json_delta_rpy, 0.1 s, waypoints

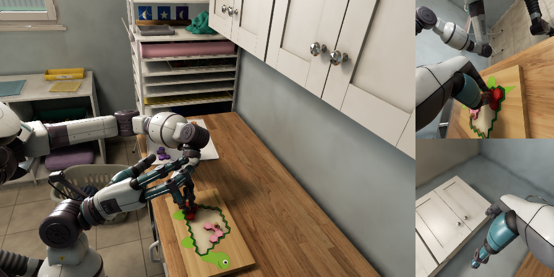R 666 -254 411, 78 60 19, 49 -77 42, 119, tips 21 -14 152, 30 130 154, 6 130 155. L 746 -44 52, 27 -37 -89, 76 65 -4, 1, tips 22 -42 153, 24 -71 155, 9 -55 83. Camera 653 -773 803, 17 83 -53, 98 -17 5

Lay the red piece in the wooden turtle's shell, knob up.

{"right": {"position": {"x": -0.2, "y": 0.4, "z": -0.8}, "thumb": {"thumb_x": 0.0, "thumb_y": 0.1, "thumb_z": 0.0}, "index": {"index_x": 0.0, "index_y": -0.1, "index_z": 0.0}}, "left": {"position": {"x": -1.3, "y": 0.5, "z": -4.0}, "rotation": {"roll": -0.2, "pitch": 0.4, "yaw": 0.1}, "grip": 0.00, "thumb": {"thumb_x": -1.0, "thumb_y": -4.0, "thumb_z": -1.0}, "index": {"index_x": 0.3, "index_y": 4.9, "index_z": -1.4}, "middle": {"middle_x": 0.0, "middle_y": 0.0, "middle_z": 1.0}}}
